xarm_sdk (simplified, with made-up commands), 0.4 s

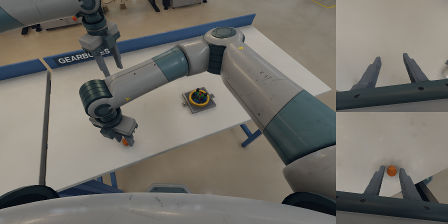R 337 169 25, 0 0 -100, -31 -95 0, 40. L 592 235 137, 0 0 -100, 88 -47 0, 60. Base. Camera 126 4 565, 54 1 -84, 2 -100 0
right.set_servo_cartesian([337.0, 169.4, 25.1, 179.8, -0.1, -17.8])
right.set_gripper_position(266)
left.set_servo_cartesian([592.0, 235.0, 136.5, 179.8, -0.1, 61.8])
left.set_gripper_position(399)
base.move(0.0, 0.0, 0.0)

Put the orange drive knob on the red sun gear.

right.set_servo_cartesian([337.1, 169.3, 35.2, 179.8, -0.1, -17.9])
right.set_gripper_position(0)
left.set_servo_cartesian([592.0, 235.1, 136.5, 179.8, -0.1, 61.8])
